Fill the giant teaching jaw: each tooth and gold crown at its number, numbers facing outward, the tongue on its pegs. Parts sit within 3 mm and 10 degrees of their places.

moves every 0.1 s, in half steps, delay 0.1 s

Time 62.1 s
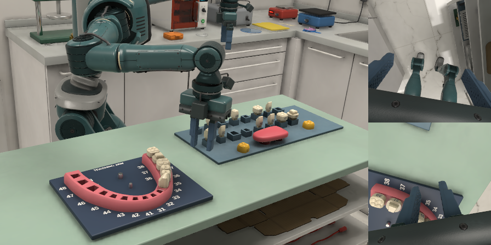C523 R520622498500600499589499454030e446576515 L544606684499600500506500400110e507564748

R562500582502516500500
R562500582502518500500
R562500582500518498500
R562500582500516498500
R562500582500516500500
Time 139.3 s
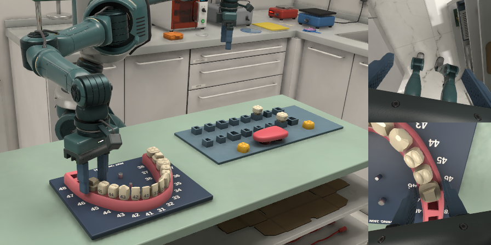C523 R458634461501600501439501421040e415578523 L544606684499600500506500400110e507564748

R506454503500498500500e502494498
R525458522500490500500e500492498
R546474541500482500500e498496500
R564486558500478500500e495500503
R575492568500478500500e504502499
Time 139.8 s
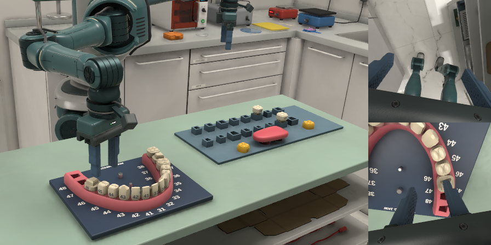C523 R467625469501600500448501414043e414577523 L544606684499600500506500400110e507564748

R580498571500478500500
R580502571502478500500
R580502573502478500500
R580500573500478498500e530500486
R580500571500478498500e541504484
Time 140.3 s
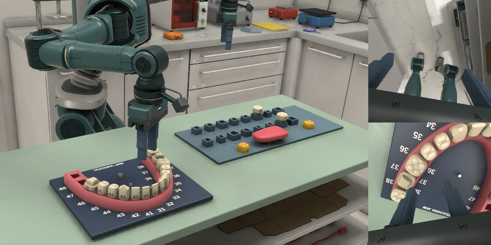C523 R489624490501600500468500405043e420576521 L544606684499600500506500400110e507564748

R578500571502478500500e547500483
R580502571502478500500e551494484
R580502571500478500500e557498484
R580500571500478498500
R578500571500478498500
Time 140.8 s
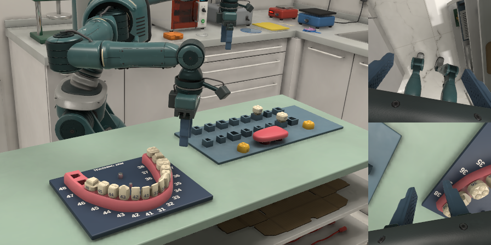C523 R511625510501600500488500401043e436576516 L544606684499600500506500400110e507564748

R578500571500478500500
R580500573500478500500
R580500573502478498500
R580502571502478498500
R578502571500478500500
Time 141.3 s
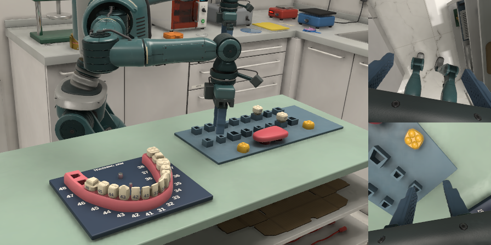C523 R533625530501600501510501400043e458574515 L544606684499600500506500400110e507564748

R578500573500478500500
R580500571500478498500e589490524 Le500500500
R580500571500478498500
R580500571500478498500
R578504573500478500500
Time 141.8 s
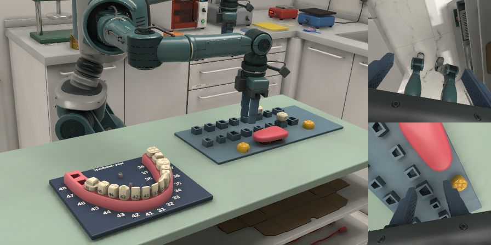C523 R554625550500600501531501405043e483572523 L544606684499600500506500400110e507564748

R578504573500478500500
R578506573500478498500
R578508571500478498500
R575510568500478498500
R559510553500482498500
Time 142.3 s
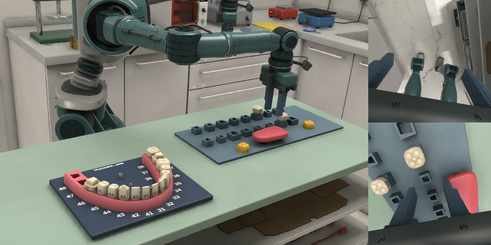C523 R576626570500600501550501413043e506573540 L544606684499600500506500400110e507564748

R539508534498486498500
R518504515
R506502503500498500500
R500500500
hold
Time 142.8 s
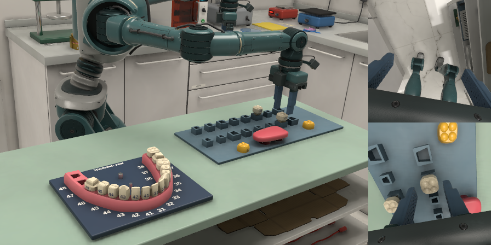C523 R581627575500600501556500417043e511573546 L544606684499600500506500400110e507564748

R500502498
R500514498
R498528500
R498530500
R500522500
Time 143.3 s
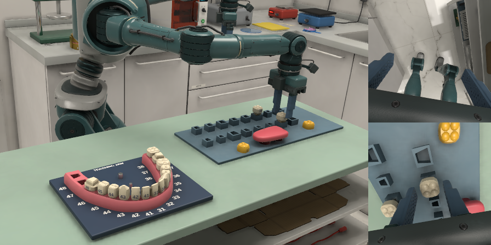C523 R581632575501600501555500417043e511575545 L544606684499600500506500400110e507564748

R500512500
hold
hold
hold
R500500500500500500460
R500500500500500500460
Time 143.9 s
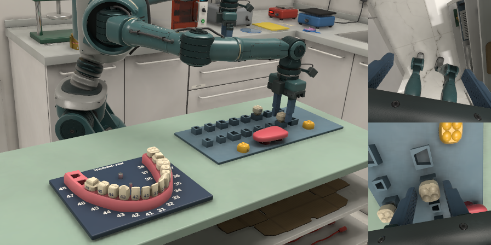C523 R581634575501600501555500417039e511576545 L544606684499600500506500400110e507564748

R500500500500500500461
hold
hold
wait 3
R500476500
R496452497
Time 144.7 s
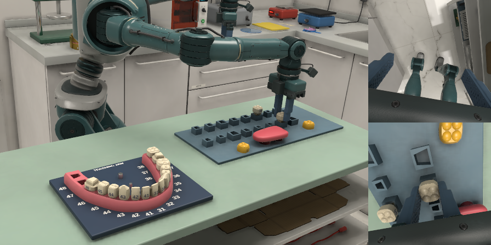C523 R581632575501600501555500417029e511575545 L544606684499600500506500400110e507564748

R477438480500510500500
R451436460500520500500
R432450443502524500500
R421470435500526500500e421484431
R418488431500526500500e415494434
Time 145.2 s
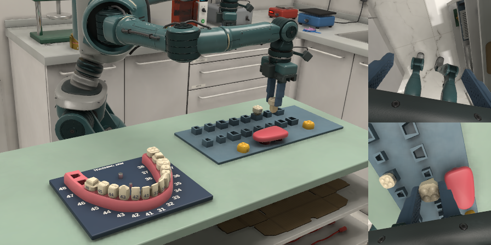C523 R567618563502600501540500409029e497570532 L544606684499600500506500400110e507564748

R416498430500524502500
R416500430500524502500
R415500432500526502500
R415500432502526502500
R418500431502524500500
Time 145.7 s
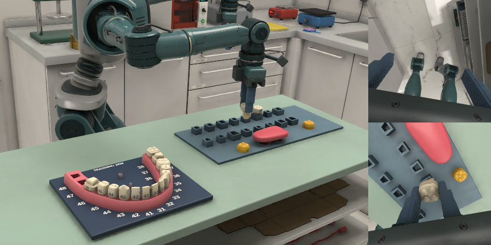C523 R544618544501600501517501402029e472572519 L544606684499600500506500400110e507564748

R418500431500524500500
R415500432500526502500
R415500432500526502500
R417500433500524502500
R417500433500524502500e416516505
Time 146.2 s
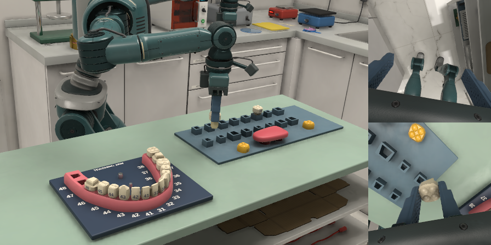C523 R521618525501600501493501400029e446574515 L544606684499600500506500400110e507564748

R417500433500524502500e418518510 Le498494502
R417500433500524500500e421518514
R416498430500526500500
R415500432500526502500e430500520
R417500433498524502500e432484522
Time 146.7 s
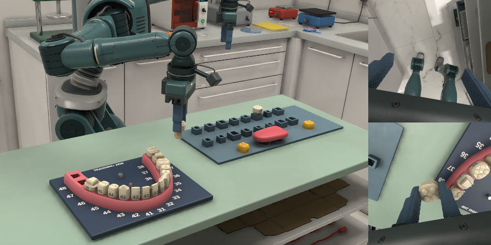C523 R498618506501600501470501405029e424578519 L544606684499600500506500400110e507563748

R417498433498524500500e440480523
R417498433500524500500e446478522
R417500433500524500500
R417500433500524502500
R417502433500526502500
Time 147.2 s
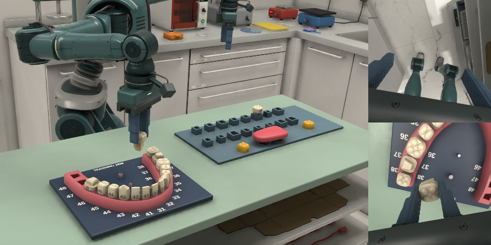C523 R475618487501600501449501414029e410573525 L544606684499600500506500400110e507563748

R417506433498526502500e478502513
R417508433498524500500e482506511
R421508435500524500500e489500508
R439506450500520502500e498496502
R460506468500516502500
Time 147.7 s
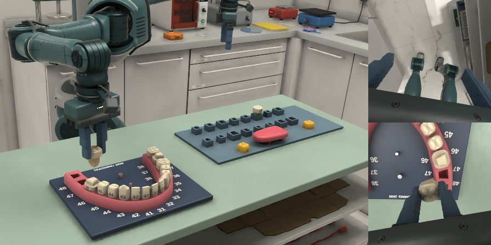C523 R454620469501600501430501428029e406573528 L544606684499600500506500400110e507563748

R480504485
hold
R500500500498500500500
hold
hold
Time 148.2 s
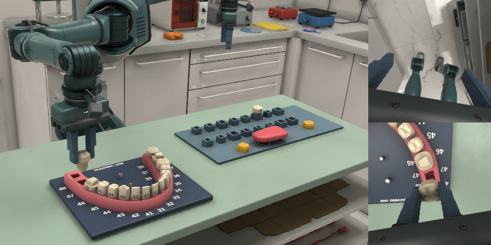C523 R451620467501600500428501431029e406573528 L544606684499600500506500400110e507563748

R500522500
R500544500
R500544500
R500536500
R500528500e502518498
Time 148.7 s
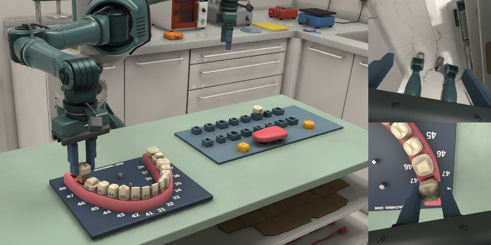C523 R451629467501600500428501431029e406575528 L544606684499600500506500400110e507563748

R500522500e502518498
R500518500502500500500e505506497
R500512500
R502506500
hold
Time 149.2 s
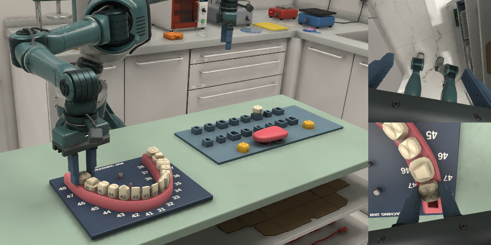C523 R451633467501600501428501431029e406578528 L544606684499600500506500400110e507563748

hold
R500504500500500500510
hold
hold
hold
hold
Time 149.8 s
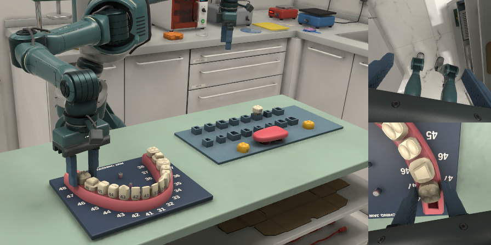C523 R452634467501600500428501431039e406578528 L544606684499600500506500400110e507563748

hold
R500478500
R503458505500498500503
R523460524500490500500
R544474545500480500500
R559486562500474500500e495502503
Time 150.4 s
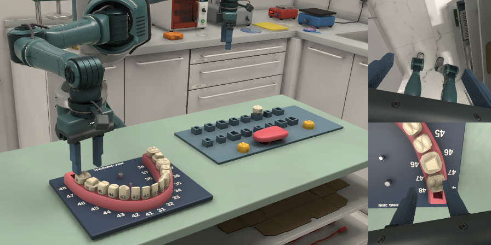C523 R456626472501600500433501425042e405575528 L544606684499600500506500400110e507563748

R568494571500474500500e500508500
R574498574500476498500e507502495
R575500576502476498500e516504490
R573500576502476500500
R573500576500476500500
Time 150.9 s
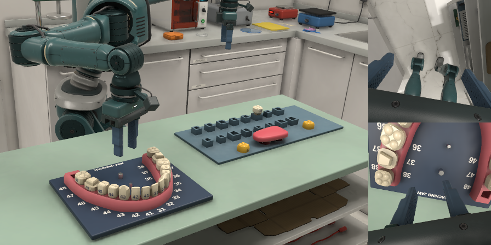C523 R476625493501600500453501412042e408576527 L544606684499600500506500400110e507563748

R573502576500474500500
R573500576502474498500e542504478
R573500576502476498500e546508477
R573502576500476500500
R573502576500476500500
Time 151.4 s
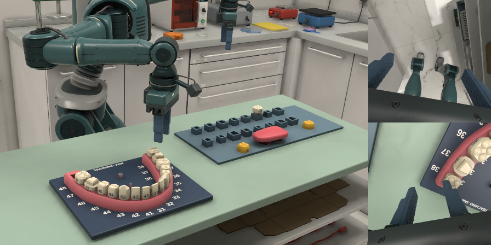C523 R496625515501600500475501403042e420575520 L544606684499600500506500400110e507563748

R573500576502476498500
R573500576502474498500
R574500574500474500500
R573500576500476500500
R573500576500476500500
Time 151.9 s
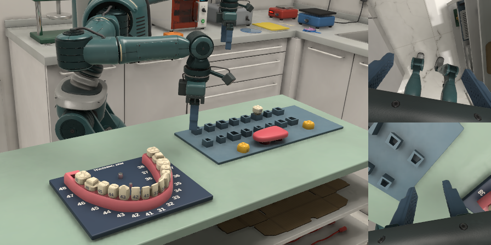C523 R516625536501600501499501400042e443574515 L544606684499600500506500400110e507563748

R571500576500476498500
R571502576500476498500
R573502576500476500500
R573500576500474500500
R573500576500474498500e597496529 Le500502500
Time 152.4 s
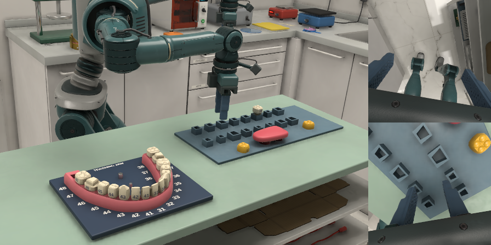C523 R536625557500600501523501403042e471574518 L544606684499600500506500400110e507563748

R573502576500476498500e594494537
R573502576500476498500e593498542
R571506576502476500500e587500550
R571508576502476500500e583500555
R570508573500476498500e578500560
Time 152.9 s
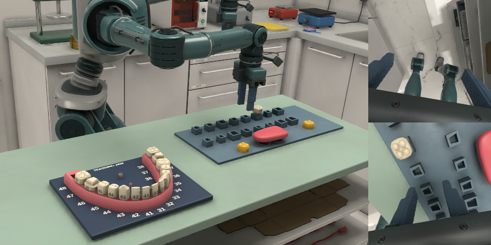C523 R556626579500600501545501411042e496573531 L544606684499600500506500400110e507563748

R554508557500478498500
R535506536500484498500
R516504517500492498500
R505500505
hold
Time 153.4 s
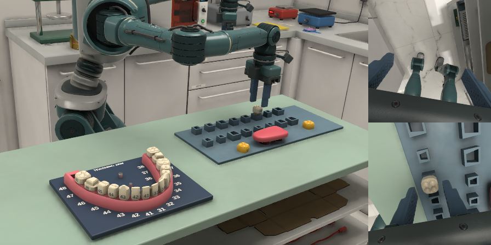C523 R564628588501600501556500417042e505574539 L544606684499600500506500400110e507564748

R500500498500500500500
R498502498
R498516500
R498528500
R498530500
R498522500
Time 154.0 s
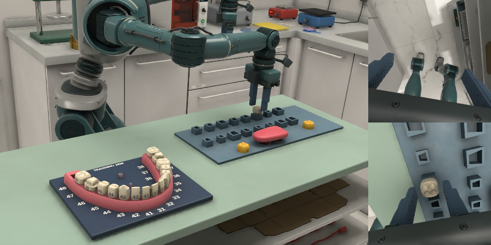C523 R564632588501600501556501417042e505575539 L544606684499600500506500400110e507564748

R498512500
hold
hold
hold
R500500500500500500460
R500500500500500500460
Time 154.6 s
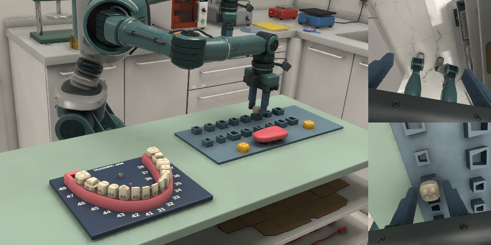C523 R564634588501600501556501417039e505576539 L544606684499600500506500400110e507564748

R502500500500500500461
hold
R500500500
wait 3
R500476500
R497452495500502500500
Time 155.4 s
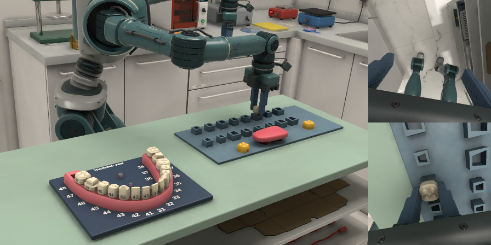C523 R564633588500600501556501417027e505575539 L544606684499600500506500400110e507564748

R477440478500512500500
R456440457500522500500
R438454440500526500500
R427472432500528502500
R424486428500528502500
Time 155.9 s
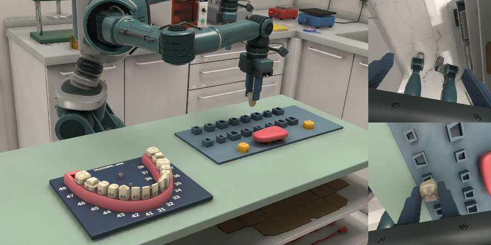C523 R553619577501600501541500409027e491572528 L544606684499600500506500400110e507564748

R424496428500526502500
R424500428500526502500
R424502428500528502500
R422500427500528500500
R424498428500526500500
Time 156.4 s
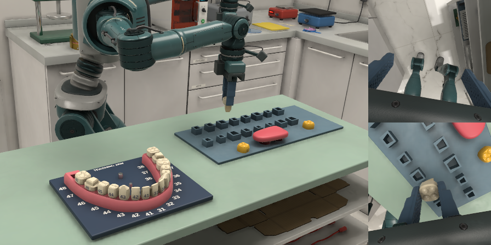C523 R532618557501600501516501401027e465573517 L544606684499600500506500400110e507564748

R424500428500526502500
R424500428500526502500
R424500428500526500500e400512503 Le500498500
R424500430500526500500e403514510
R424500430500528502500e410512517
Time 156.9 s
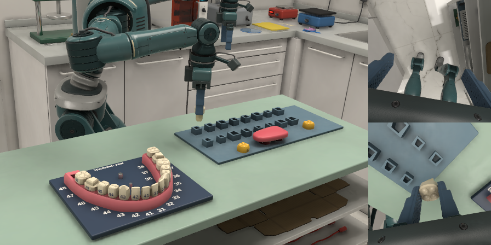C523 R511618537502600501491501400027e436576516 L544606684499600500506500400110e507564748

R422498427500528502500e416510522
R424498428500526500500
R424500428500526502500e423490529
R424500428498526502500
R424500428498526500500
